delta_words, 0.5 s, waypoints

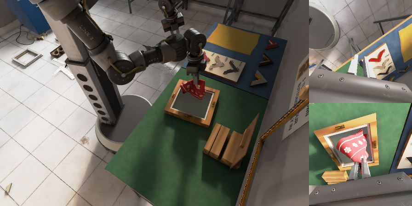R 169 620 568, 16 98 -14, 42 6 90, 7. L 94 590 876, 24 97 5, 95 -25 19, 16. Base. Camera 741, -4 81 58, 100 5 0

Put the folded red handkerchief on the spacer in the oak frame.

R left 13 down 49 near 50 tipaway 8 ccw 1 tipleft 1 close 3 L right 0 B500500500
